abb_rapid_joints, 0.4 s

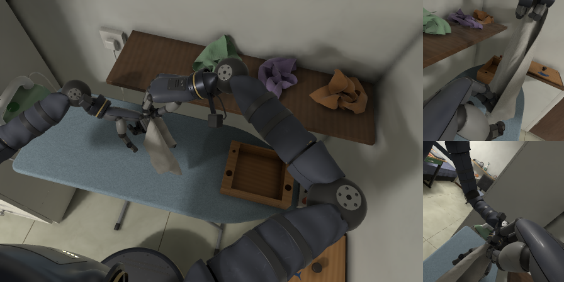R joints 90 49 -88 99 141 -58 -64, 472 -72 1241, -7 37 -93, -16 91 37, 0, tips 18 50 123, 25 58 124, 5 45 123, -10 43 56, -22 42 51. L joints 38 25 -44 91 93 -68 4, 456 -17 1078, -59 -49 -64, -64 77 0, 25, tips 15 -27 124, 24 -66 125, 6 -67 125, -10 -40 66, -21 -39 59. Torso joints 867. Base. Camera 120 -253 1833, 47 5 -88, 22 -97 7
T_ROB_R: MoveAbsJ [90.3,48.9,-87.5,98.9,141.0,-58.3,-64.0], vmax, fine, tool0;
T_ROB_R: g_MoveTo 0.0;
T_ROB_R: Set_thumb [18.3,50.4,122.5];
T_ROB_R: Set_index [25.2,57.5,124.3];
T_ROB_R: Set_middle [5.4,45.0,123.0];
T_ROB_R: Set_ring [-10.5,43.1,55.8];
T_ROB_R: Set_little [-22.0,42.0,51.1];
T_ROB_L: MoveAbsJ [38.3,25.4,-44.1,90.8,92.8,-68.4,4.0], vmax, fine, tool0;
T_ROB_L: g_MoveTo 24.6;
T_ROB_L: Set_thumb [15.3,-26.9,124.1];
T_ROB_L: Set_index [23.9,-66.4,125.3];
T_ROB_L: Set_middle [6.0,-66.6,125.4];
T_ROB_L: Set_ring [-9.7,-39.9,65.9];
T_ROB_L: Set_little [-21.3,-39.0,59.4];
Set_torso [866.9];
Set_base [0.0,0.0,0.0];

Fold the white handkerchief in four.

T_ROB_R: MoveAbsJ [90.3,48.8,-87.5,98.8,141.1,-58.4,-64.0], vmax, fine, tool0;
T_ROB_R: Set_thumb [21.4,85.5,98.6];
T_ROB_R: Set_index [20.1,39.3,115.7];
T_ROB_R: Set_middle [4.0,29.0,111.4];
T_ROB_R: Set_ring [-10.7,43.4,55.3];
T_ROB_R: Set_little [-21.3,41.1,51.4];
T_ROB_L: MoveAbsJ [37.1,25.7,-44.5,92.5,91.7,-67.2,5.1], vmax, fine, tool0;
T_ROB_L: g_MoveTo 14.3;
T_ROB_L: Set_thumb [15.3,-31.9,124.1];
T_ROB_L: Set_index [23.9,-61.4,125.3];
T_ROB_L: Set_middle [6.0,-60.6,125.5];
T_ROB_L: Set_ring [-9.7,-39.9,66.0];
T_ROB_L: Set_little [-21.1,-39.0,59.5];
